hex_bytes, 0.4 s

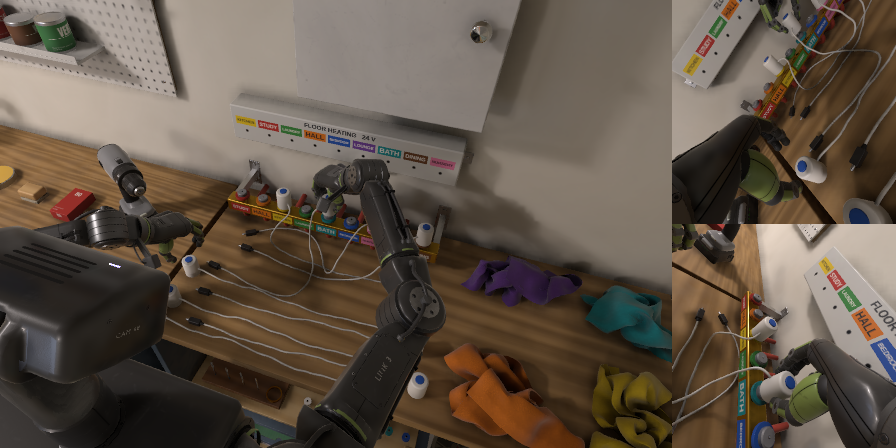R -7 734 783, 1 98 22, -66 -16 74, 27, tips 14 24 124, 24 66 125, 5 65 125, -11 43 55, -22 42 51. L -344 792 679, -2 98 21, -69 14 -71, 51, tips 15 -14 125, 24 -80 125, 6 -80 125, -10 -40 66, -22 -39 59. Base. Camera 875, 1 72 70, 100 -1 0

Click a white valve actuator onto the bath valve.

82F7D693080982A807DFA8008008008008008008008008008008008008008008008048067FA800800800764800800800800800800800800800800800800800800800800800800
